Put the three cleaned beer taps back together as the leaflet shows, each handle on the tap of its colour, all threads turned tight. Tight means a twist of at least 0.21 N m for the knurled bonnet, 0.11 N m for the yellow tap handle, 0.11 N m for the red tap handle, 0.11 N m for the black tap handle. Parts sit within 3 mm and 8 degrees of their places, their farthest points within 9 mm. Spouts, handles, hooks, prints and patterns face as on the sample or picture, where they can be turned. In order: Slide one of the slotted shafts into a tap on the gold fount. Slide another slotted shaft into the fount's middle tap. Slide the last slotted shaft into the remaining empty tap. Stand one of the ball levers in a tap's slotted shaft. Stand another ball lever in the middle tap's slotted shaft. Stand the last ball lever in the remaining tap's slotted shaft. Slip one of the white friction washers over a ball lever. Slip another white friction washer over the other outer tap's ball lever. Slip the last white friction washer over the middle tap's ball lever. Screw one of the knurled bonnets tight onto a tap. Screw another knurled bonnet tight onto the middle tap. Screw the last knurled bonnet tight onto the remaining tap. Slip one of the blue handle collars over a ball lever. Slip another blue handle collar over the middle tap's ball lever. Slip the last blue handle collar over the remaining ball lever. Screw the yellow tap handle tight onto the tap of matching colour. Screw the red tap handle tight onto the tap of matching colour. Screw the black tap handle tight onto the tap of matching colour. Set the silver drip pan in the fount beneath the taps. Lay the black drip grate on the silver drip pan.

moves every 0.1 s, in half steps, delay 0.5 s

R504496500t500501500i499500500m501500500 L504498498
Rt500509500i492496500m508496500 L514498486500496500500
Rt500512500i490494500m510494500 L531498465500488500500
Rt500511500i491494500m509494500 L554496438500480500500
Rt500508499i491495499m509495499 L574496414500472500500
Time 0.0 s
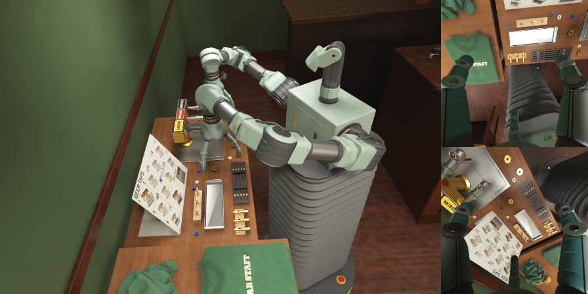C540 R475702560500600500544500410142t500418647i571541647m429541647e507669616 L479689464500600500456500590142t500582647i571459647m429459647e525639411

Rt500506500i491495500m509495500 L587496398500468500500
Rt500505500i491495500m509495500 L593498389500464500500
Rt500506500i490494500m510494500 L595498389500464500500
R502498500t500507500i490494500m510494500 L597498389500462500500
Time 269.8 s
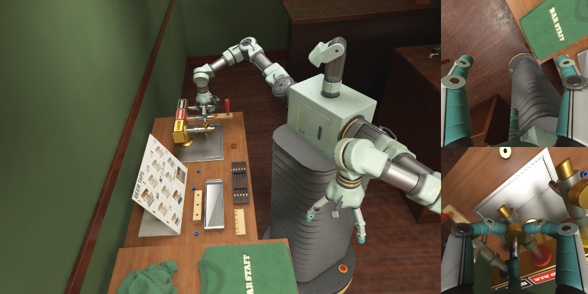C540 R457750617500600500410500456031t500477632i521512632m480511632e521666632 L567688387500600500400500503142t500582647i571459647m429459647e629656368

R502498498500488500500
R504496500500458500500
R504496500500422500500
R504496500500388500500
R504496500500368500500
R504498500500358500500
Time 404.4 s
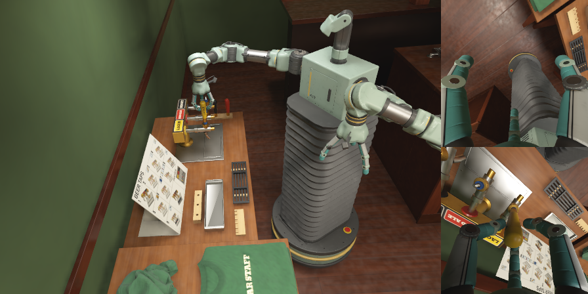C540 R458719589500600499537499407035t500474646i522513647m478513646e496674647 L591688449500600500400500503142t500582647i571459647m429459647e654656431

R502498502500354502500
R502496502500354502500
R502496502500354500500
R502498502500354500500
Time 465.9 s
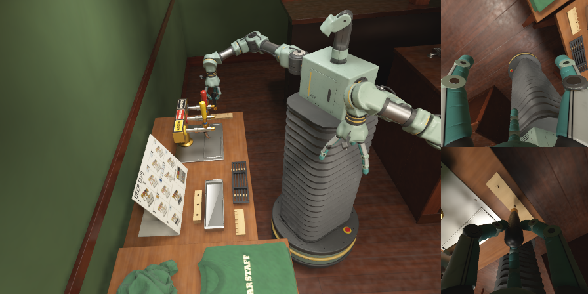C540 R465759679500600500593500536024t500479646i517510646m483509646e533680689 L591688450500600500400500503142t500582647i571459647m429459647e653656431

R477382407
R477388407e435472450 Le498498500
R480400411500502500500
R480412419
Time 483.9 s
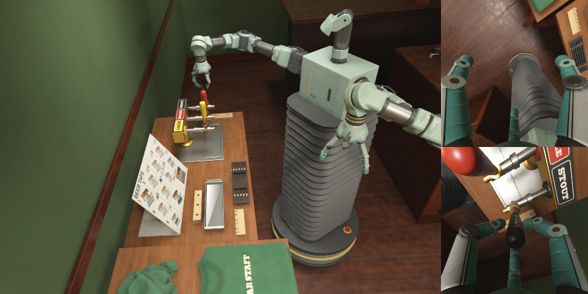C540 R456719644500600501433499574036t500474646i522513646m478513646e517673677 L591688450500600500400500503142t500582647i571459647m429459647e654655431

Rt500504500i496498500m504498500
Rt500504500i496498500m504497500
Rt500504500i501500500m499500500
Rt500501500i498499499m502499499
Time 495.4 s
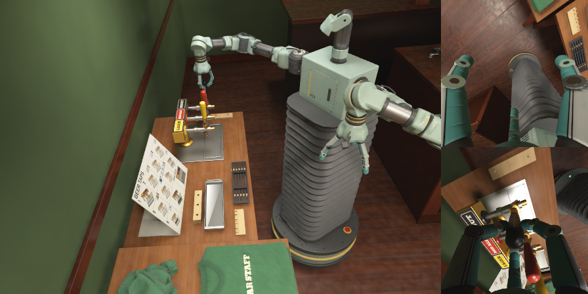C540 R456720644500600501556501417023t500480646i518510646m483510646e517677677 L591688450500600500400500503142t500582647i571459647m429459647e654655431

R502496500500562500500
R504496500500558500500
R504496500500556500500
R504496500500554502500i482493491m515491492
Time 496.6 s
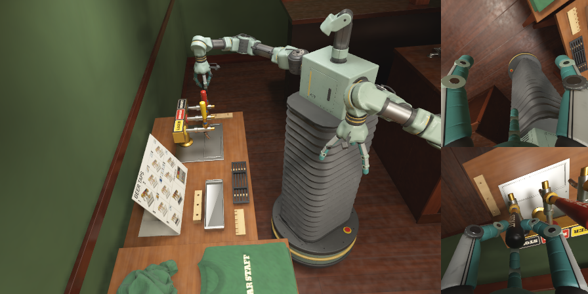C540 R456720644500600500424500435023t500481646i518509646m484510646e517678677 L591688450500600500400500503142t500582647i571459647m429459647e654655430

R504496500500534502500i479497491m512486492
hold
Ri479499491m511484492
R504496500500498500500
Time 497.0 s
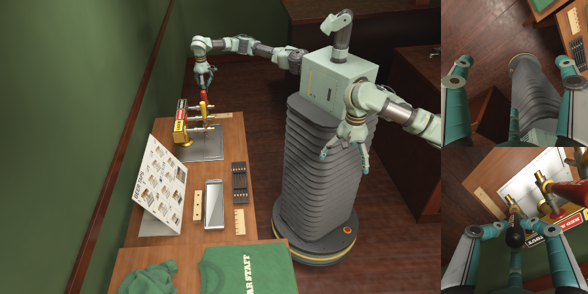C540 R456720644500600501408500461024t500481646i520507646m485512646e516679676 L591688450500600500400500503142t500582647i571459647m429459647e654655430

Ri478500491m510483492
hold
hold
Rt501511495i478501491m510482492
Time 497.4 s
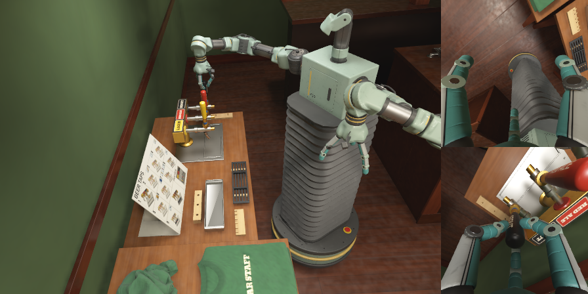C540 R456720644500600500402500481024t500481646i520507646m485513646e517678677 L591688450500600500400500503142t500582647i571459647m429459647e654655430

R502496500500490500500
R502496500500464500500t501511495i477502491m510481492
R502496500500436500500
R504496500500416500500
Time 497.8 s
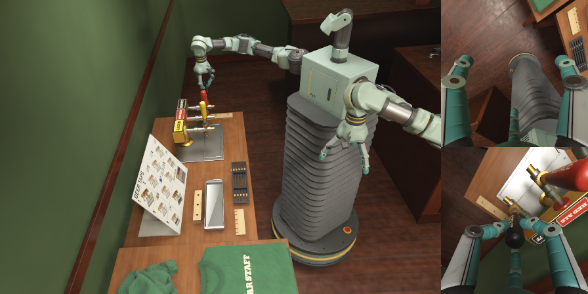C540 R456720644500600500402500480023t500481646i519507646m485512646e517678677 L591688450500600500400500503142t500582647i571459647m429459647e654655430

R504498500500420500500
R502498500500444498500i484497492m516487490
Rt500507497i492497496m512493495
Rt500501500i501498500m504501500
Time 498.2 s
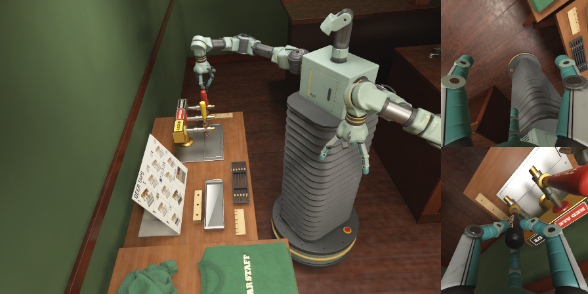C540 R456720644500600500407500464023t500481646i517509646m482510647e517678677 L591688450500600500400500503142t500582647i571459647m429459647e654655430

R502496502500498500500t500499500i504499501m501503500
Rt500497500i504500500m500503500
Rt500496500i504501500m498502500
Rt500496500i504501500m498502500
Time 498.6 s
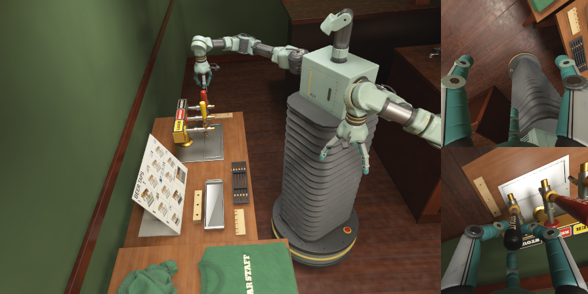C540 R456720644500600501425500434024t500481646i511514645m477505647e517678677 L591688450500600500400500503142t500582647i571459647m429459647e654655430

Rt500498500i504501500m498502499
Rt500499500i504500500m500503499
Rt500499500m501503499
Ri503499500
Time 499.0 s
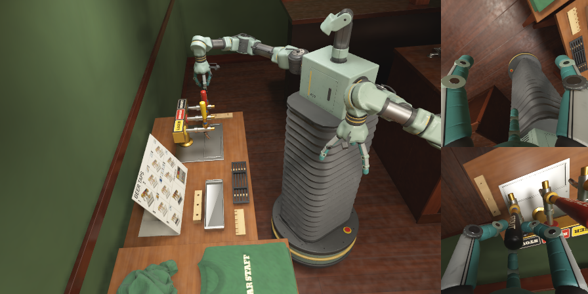C540 R456720644500600501426501433029t500478646i516513646m477509648e517678676 L591688450500600500400500503142t500582647i571459647m429459647e654655430

Rm501501500
hold
Ri501500501m501500500
hold
hold
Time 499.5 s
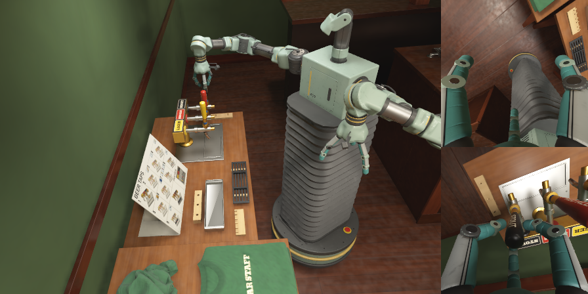C540 R456720644500600501426501433035t500475646i521514646m476512647e517678676 L591688450500600500400500503142t500582647i571459647m429459647e654655430

Rt500504500i495497500m505498500
hold
Rt500504501i495497500m505498500
Rt500504501i495497500m505497500
Rt500505500i499499500m501499500
Rt500504498i495497497m505497497
Rt500508496i488493494m512493494
Rt500512493i482490490m518490490
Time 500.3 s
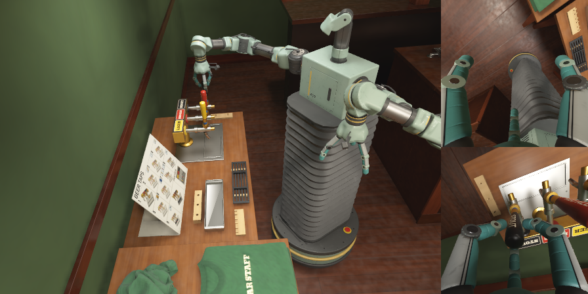C540 R456720644500600501426501433030t500477646i520512647m480512647e517678676 L591688450500600500400500503142t500582647i571459647m429459647e654655430

Rt500513494
hold
hold
hold
R504496498500492500500
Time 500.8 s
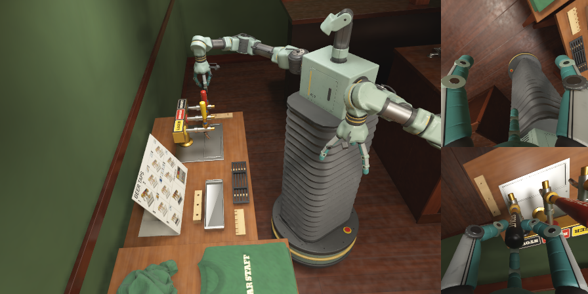C540 R456720644500600501426501433025t500480647i518510647m482511647e517678676 L591688450500600500400500503142t500582647i571459647m429459647e654655430

R504496498500484500500
R502496498500484500500
R502496500
hold
Rt500509496i488493494m512493494
Rt500503499i496497498m504497498
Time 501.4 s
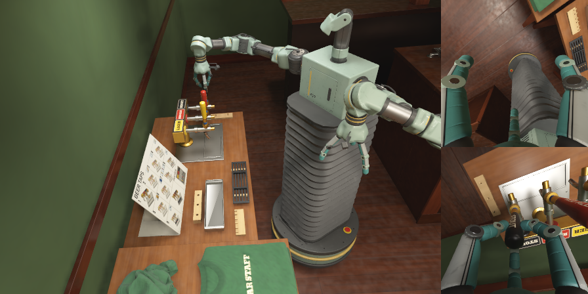C540 R456720644500600501427501431023t500480646i517510646m483510646e517678676 L591688450500600500400500503142t500582647i571459647m429459647e654655430

Rt500499500i501500500m499500500
Rt500498500i502501500m498501500
Rt500497500i503502500m497502500
Rt500497500i503502500m497502500
hold
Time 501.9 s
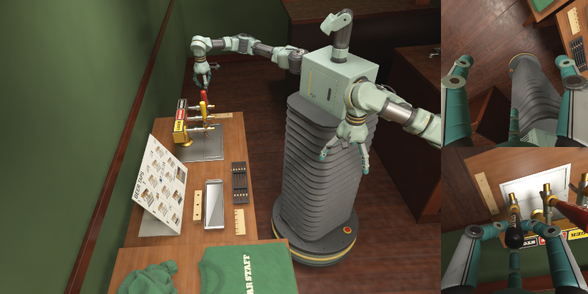C540 R456720644500600501431501427025t500479647i518510647m482510646e516678676 L591688450500600500400500503142t500582647i571459647m429459647e654655430

Rt500498500i502501500
hold
Rm499500500
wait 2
R502472500
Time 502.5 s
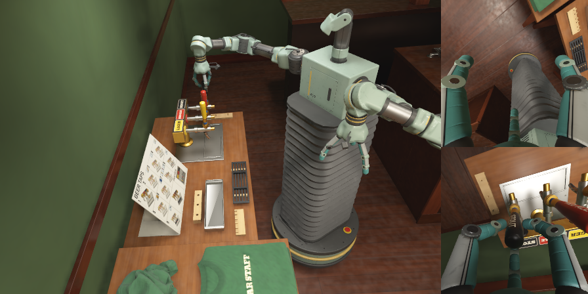C540 R456720644500600501431501427034t500475647i522513647m478513647e516678676 L591688450500600500400500503142t500582647i571459647m429459647e654655430

R504446498t500504500i496498500m504498500
R504422496500496502500t500505500m505498500
R510414486500488502500t500505500i495497500m505497500e488464486 Le496498500
R523420459500476504500i498499500m502499500e492460488
R536432427500464506500t500504499i495497498m505497498e490460486
R547456399500454506500t500502500i498499500m502499500e486470482
R549476383502450506500t500504498i494496497m506496497e479482477
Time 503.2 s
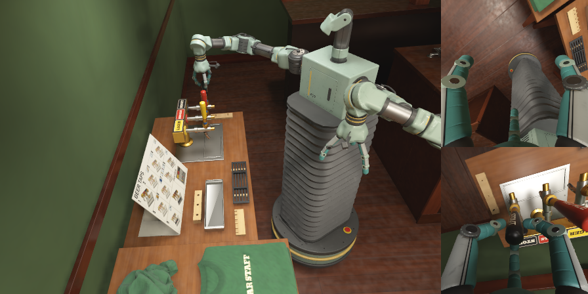C540 R456715644500600501431501427032t500476647i521512647m479512647e516676675 L591688450500600500400500503142t500582647i571459647m429459647e654655430

R547498375502450506500t500500501i500500501m500500501e471488467
R545510373502450508500e465500461
R541522373502450508500t500499501e459504451
R539528373502448506500
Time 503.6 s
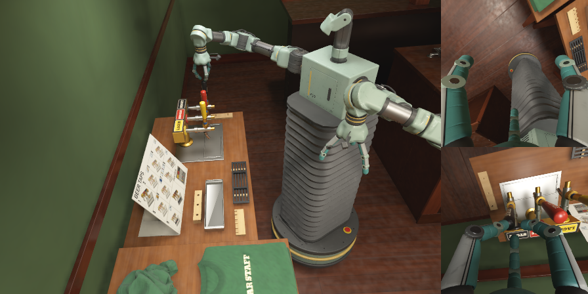C540 R459704639498600500440499420023t500481646i517510646m483510647e515671674 L591688450500600500400500503142t500582647i571459647m429459647e654655430

R535536375502448506500
R533540375504448506500
R529544375504450508500
R527546377504450508500
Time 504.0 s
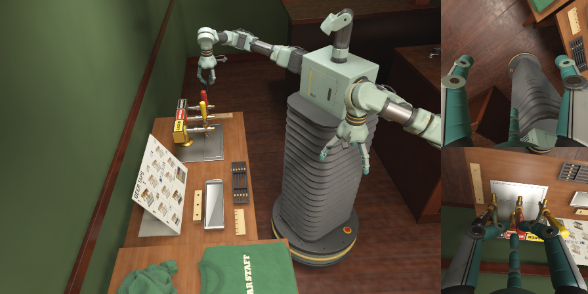C540 R466702619494600501464499407018t500482647i515508646m485508646e511669670 L591689449500600500400500503142t500582647i571459647m429459647e654655430

R525552377504450508500
R523554379506448506500
R521558381506448506500
R519558381506450508500
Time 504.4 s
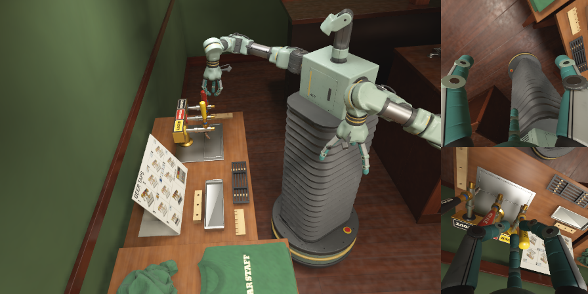C540 R471708599490599501493500400019t500482647i515509647m485509647e504670660 L591688449500600500400500503142t500582647i571459647m429459647e654655431

R515562384506450508500
R515564384508450508500
R511566386508450508500
R511566386508450508500
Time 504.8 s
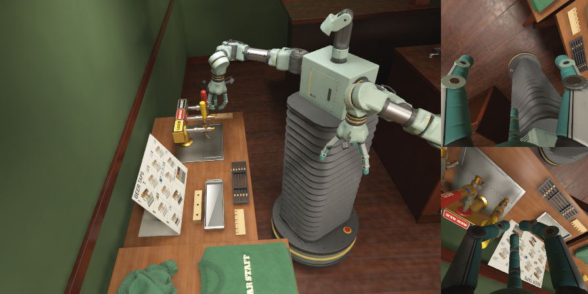C540 R476718576485599501525504403019t500482647i515509647m485509647e494674642 L591688449500600500400500503142t500582647i571459647m429459647e654655431

R509568388510450508500
R509570388510450508500
R507574390510450510500
R505576392510450510500
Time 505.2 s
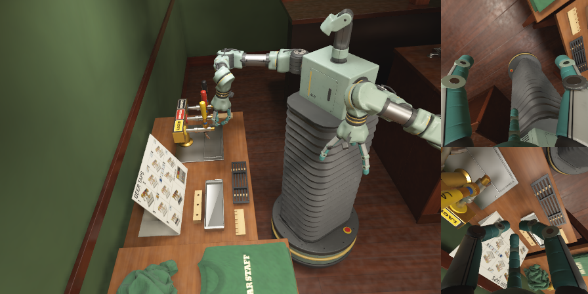C540 R478727559482598500547509412019t500482647i515509647m485509647e490677629 L591689449500600500400500503142t500582647i571459647m429459647e654655431

R503576392510450510500
R501578394512450508500
R499580396512450508500
R499582398514450508500
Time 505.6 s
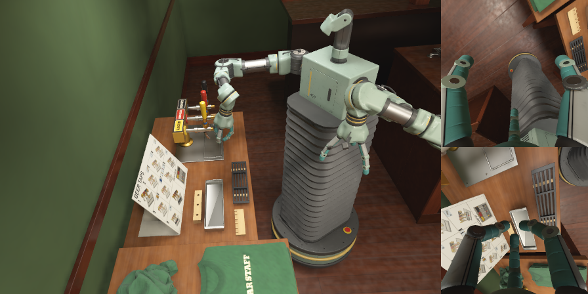C540 R479738541478598500569516430019t500482647i515509647m485509647e489682611 L591689449500600500400500503142t500582647i571459647m429459647e654655431

R497584400514452510500
R497584404514452510500
R496580416512456508500e553534399
R496572430510462508500e552528411
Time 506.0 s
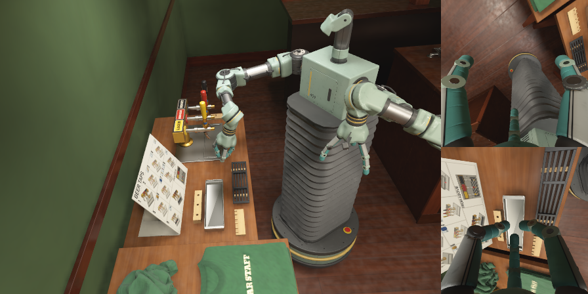C540 R480751522473596500585523453019t500482647i515509647m485509647e491688593 L591689449500600500400500503142t500582647i571459647m429459647e654655431

R495556450508470506500
R497542468506478504500
R500524484
hold
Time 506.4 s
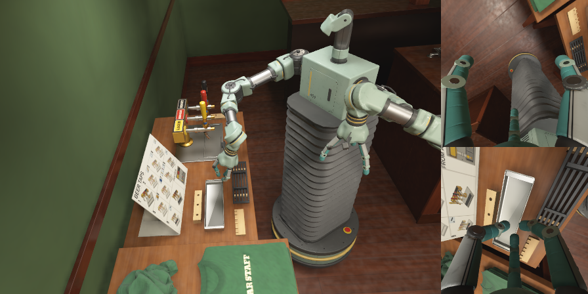C540 R479767503469595500594531483019t500482647i515509647m485509647e500696571 L591689449500600500400500503142t500582647i571459647m429459647e654655431

R500502502
hold
hold
hold
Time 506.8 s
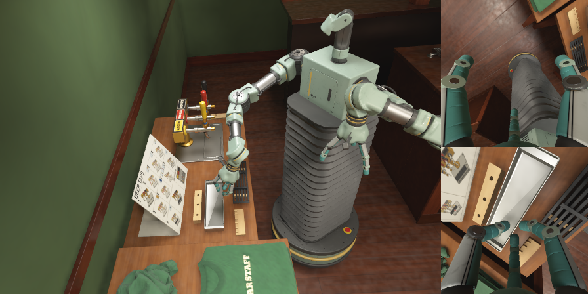C540 R479776495467594500594533500019t500482647i515509647m485509647e505699563 L591689449500600500400500503142t500582647i571459647m429459647e654655431

hold
hold
hold
R500496506
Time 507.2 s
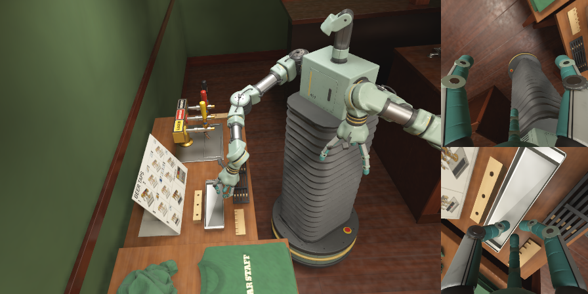C540 R479778494466594499594534502019t500482647i515509647m485509647e506700562 L591689449500600500400500503142t500582647i571459647m429459647e654655431

hold
hold
R500498504
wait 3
R504520502
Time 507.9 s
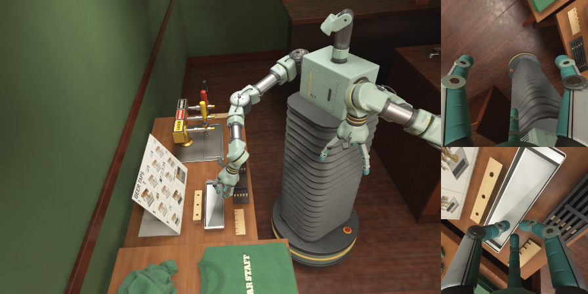C540 R478778495466594499594534502019t500482647i515509647m485509647e506700562 L591689449500600500400500503142t500582647i571459647m429459647e654655431

R506542502
R508562502500500502500
R508568502
R508562502
R504552502
R504540504
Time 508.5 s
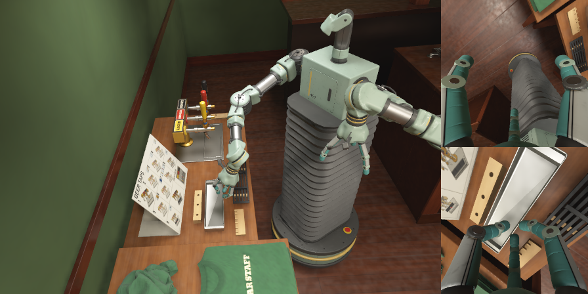C540 R478779494466594499594534502019t500482647i515509647m485509647e506700562 L591689449500600500400500503142t500582647i571459647m429459647e654655431

R502528502
R502516504
hold
hold
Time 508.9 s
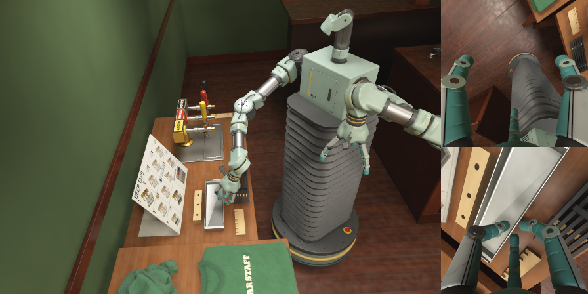C540 R479790494466594500594534502019t500482647i515509647m485509647e510707560 L591689449500600500400500503142t500582647i571459647m429459647e654655431

Rt500504500i496498500m504498500
Rt500505500i495497500m505497500
Rt500505500
Rt500505500i495497500m505497500
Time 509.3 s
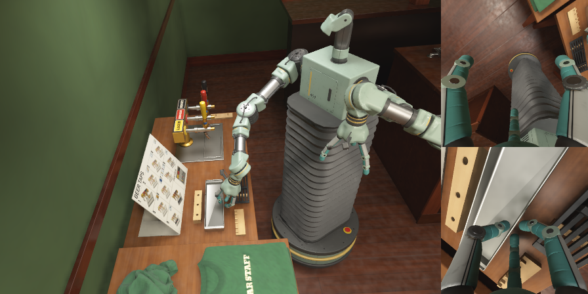C540 R479795494466594500594534502019t500482647i515509647m485509647e513711558 L591689449500600500400500503142t500582647i571459647m429459647e654655431

Rt500500499i495497500m505497500
Ri495497500m505497500
Rt500499499i495497499m506497499
Rt500505499i496497497m505497497
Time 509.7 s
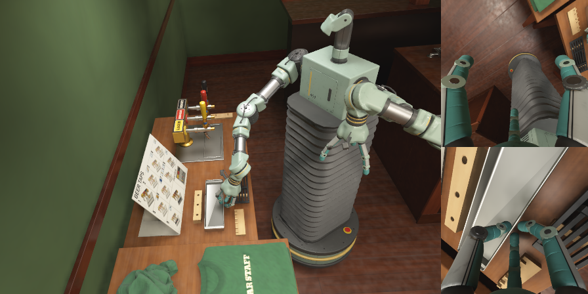C540 R479795494465594499594535502012t500486647i512507647m488507647e513712558 L591689449500600500400500503142t500582647i571459647m429459647e654655431

Rt500511496i490494493m510494493
Rt500515493i484491488m516491488
Rt500515492i483490488m516490488
Rt500516492m516490488
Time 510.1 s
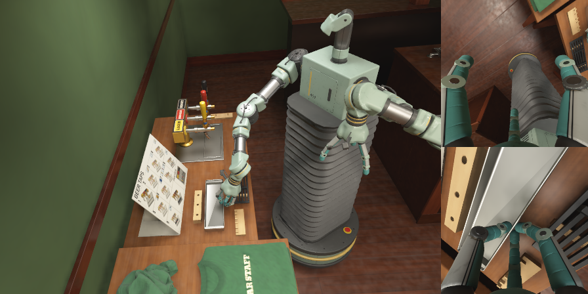C540 R480795494466594499594534502005t500485647i508505647m492505648e513712558 L591689449500600500400500503142t500582647i571459647m429459647e654655431

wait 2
R502478504t500515492
R502458510
R501442538
R500440570
R503448606
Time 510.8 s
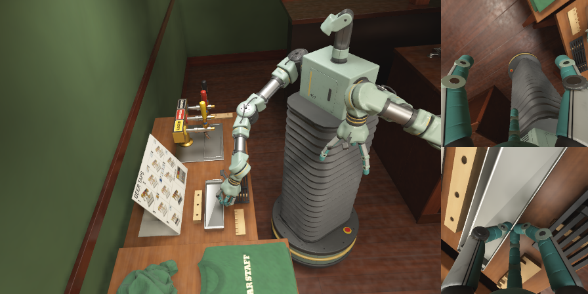C540 R479795494466594499594534502001t500487647i506504646m495504646e513712558 L591689449500600500400500503142t500582647i571459647m429459647e654655431

R503456628
R506466642
R506474646
R506482648
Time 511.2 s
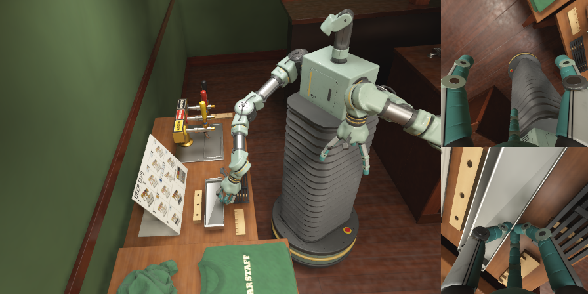C540 R480791495466594499594534502001t500487647i506504646m495504646e510709561 L591689449500600501400500503142t500582647i571459647m429459647e654655431

R508486648
R508488648
R506490646
R506492646
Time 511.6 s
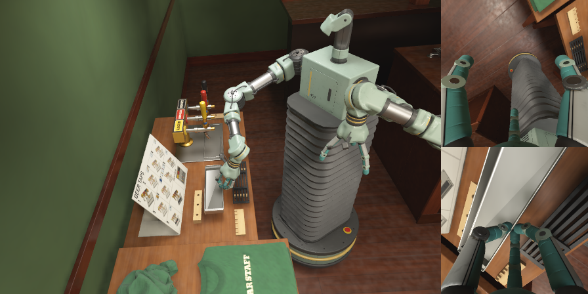C540 R480784514466594499594534502001t500488647i506504646m495504646e497702580 L591688449500600500400500503142t500582647i571459647m429459647e654655431

R504494646
R504496648
R504498648
R504500648
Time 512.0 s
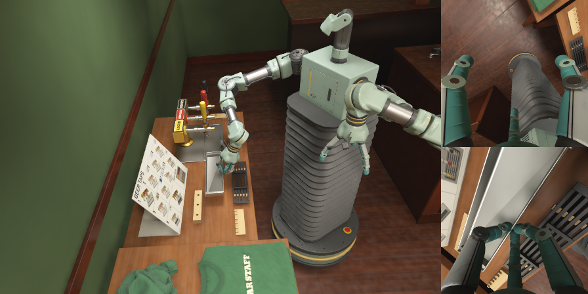C540 R480782537466594499594535502001t500487647i506504646m495504646e491699602 L591689449500600501400500503142t500582647i571459647m429459647e654655431

R502502646e542480631
R500502646e549478627
R498504646e555474621
R496508644
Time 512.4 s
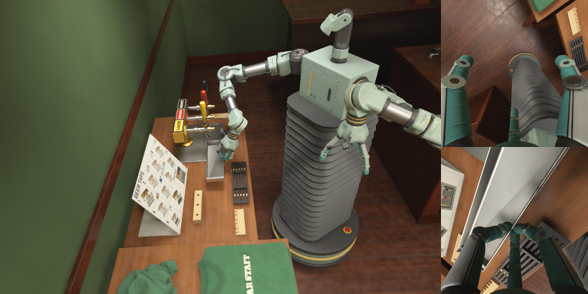C540 R480781561466594499594534502001t500487647i506504646m495504646e492697625 L591689449500600500400500503142t500582647i571459647m429459647e654655431

R492512640
R487516626
R481520609
R478520577
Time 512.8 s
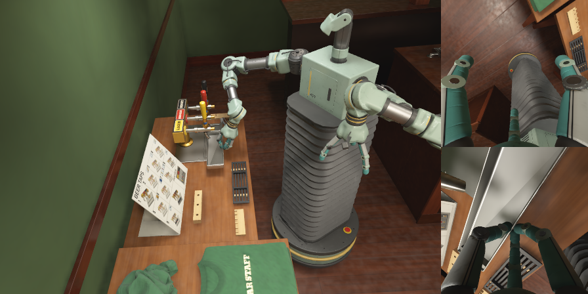C540 R480782584466594499594534502001t500487647i506504646m495504646e498694647 L591688449500600500400500503142t500582647i571459647m429459647e654655430

R477518549
R485510524
hold
hold
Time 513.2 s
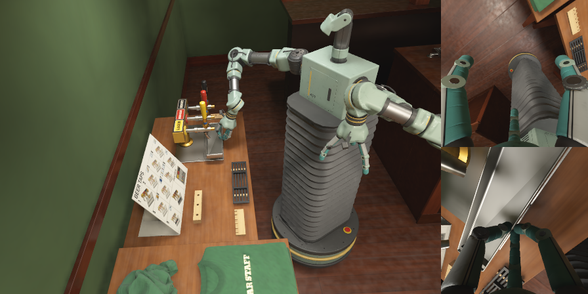C540 R478785607466594499594534502001t500487647i506504646m495504646e508690666 L591688450500600500400500503142t500582647i571459647m429459647e654655431

R502496500
hold
hold
hold
